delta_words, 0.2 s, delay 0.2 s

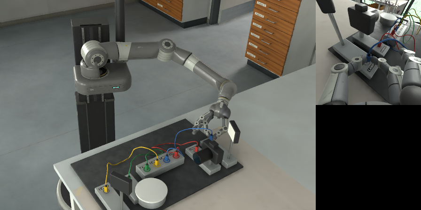R 328 1200 1496, -32 51 -80, -94 -6 35, 9, tips 0 -17 175, 30 93 176, 0 15 178, -30 94 177. Base. Camera 1285, 2 57 82, 100 -4 0

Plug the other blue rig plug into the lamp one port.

R right 1 down 2 near 2 tipaway 0 close 9t500506498i500500500m500490496r500501500 B500500500
